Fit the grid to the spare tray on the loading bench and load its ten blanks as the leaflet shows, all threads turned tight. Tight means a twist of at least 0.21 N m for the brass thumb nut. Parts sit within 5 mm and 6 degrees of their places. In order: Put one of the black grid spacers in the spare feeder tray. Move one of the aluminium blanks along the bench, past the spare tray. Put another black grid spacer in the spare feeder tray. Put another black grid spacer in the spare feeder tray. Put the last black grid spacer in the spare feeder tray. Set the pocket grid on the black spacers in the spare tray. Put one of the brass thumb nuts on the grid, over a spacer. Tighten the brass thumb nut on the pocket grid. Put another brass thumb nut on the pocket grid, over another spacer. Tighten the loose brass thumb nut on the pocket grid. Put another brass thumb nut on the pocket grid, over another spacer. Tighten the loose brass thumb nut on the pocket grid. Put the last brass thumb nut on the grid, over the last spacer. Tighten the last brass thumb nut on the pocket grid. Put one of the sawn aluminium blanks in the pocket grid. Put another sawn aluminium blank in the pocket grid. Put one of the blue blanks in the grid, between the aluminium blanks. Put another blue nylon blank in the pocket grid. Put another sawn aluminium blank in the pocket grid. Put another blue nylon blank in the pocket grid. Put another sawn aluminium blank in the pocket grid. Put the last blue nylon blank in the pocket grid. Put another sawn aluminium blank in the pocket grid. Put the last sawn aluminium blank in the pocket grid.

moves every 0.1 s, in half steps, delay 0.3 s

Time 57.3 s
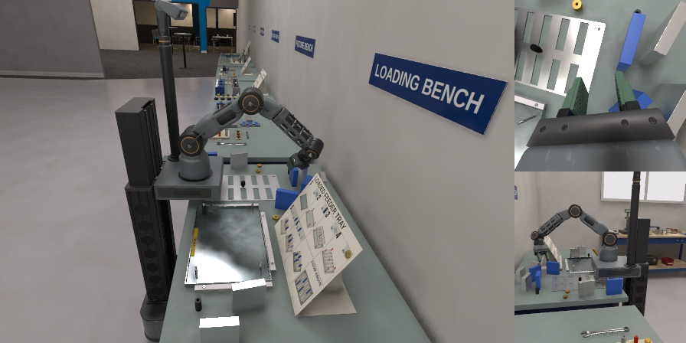C528 R548656562468575558587498550044e493572538

R526516381496436495500
R526518381496436495500
R527518383496438495500
R522520391498442494500
R500530418498454494500
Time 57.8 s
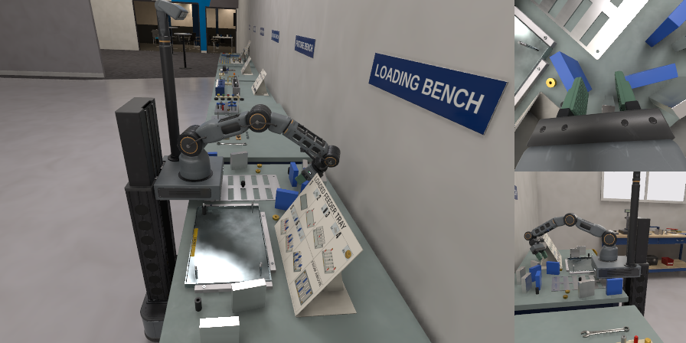C528 R554659534447578533551498586044e502589530

R480544446498470496500
R460550471
R453552485
R456544494498498501500
R466534497
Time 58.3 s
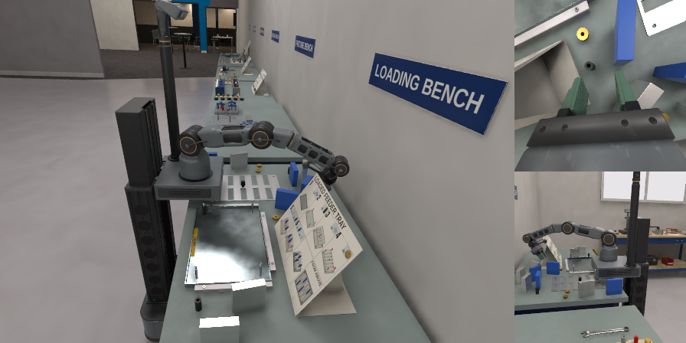C528 R555667509442581506510499600044e505602525

R480520500
hold
hold
hold
R493520494500500500490
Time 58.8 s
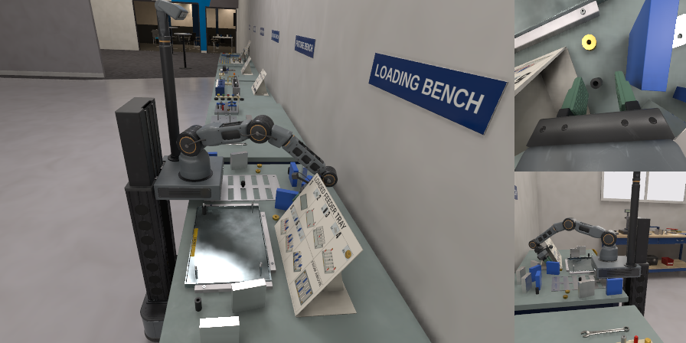C528 R546677507442581505507500600044e503595524

R486540488500500500460
R484550487500500500460
R486542488499500498460
R492526492
R498508496500500500465
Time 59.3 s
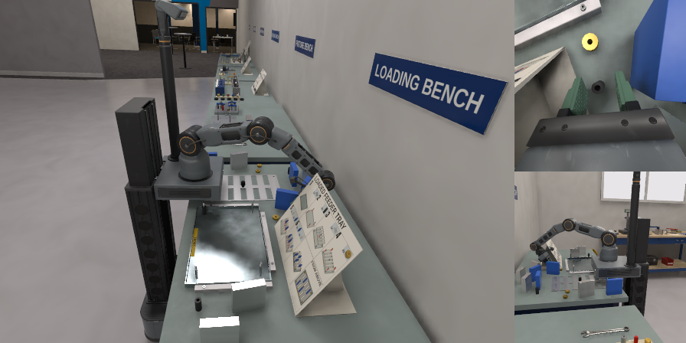C528 R543684506442581505508500600044e504598522

R500500500
hold
hold
hold
hold
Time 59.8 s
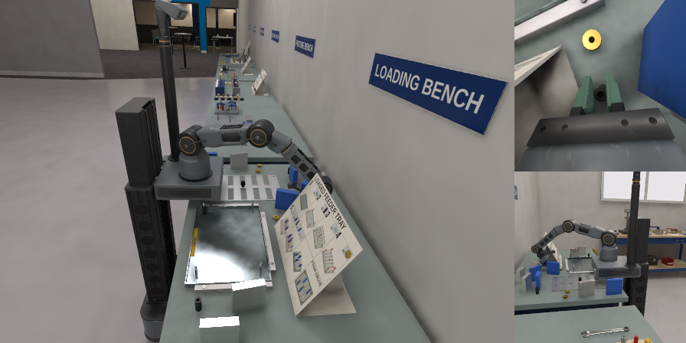C528 R542687505442581505508500600019e504599522

hold
R502476504
R504452509
R508432518
R510426524
R511422526
R509416522
R506400515
